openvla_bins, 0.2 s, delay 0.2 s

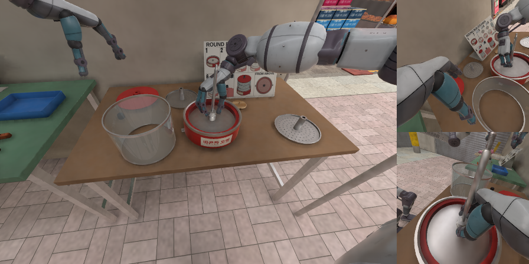R 60 -92 622, 6 89 45, -98 14 -15, 34, tips 22 31 154, 33 85 155, 9 85 155. L -299 -222 453, 16 73 66, -39 66 -64, 119, tips 21 14 152, 30 -130 154, 6 -130 154. Base. Camera 491, 0 -69 -73

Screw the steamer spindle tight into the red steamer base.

128 128 128 128 127 127 71 128 128 128 128 128 128 128 128 128 128 128 128 128 128 128 255 128 128 128 128 128 128 128 128 128 128 128 128
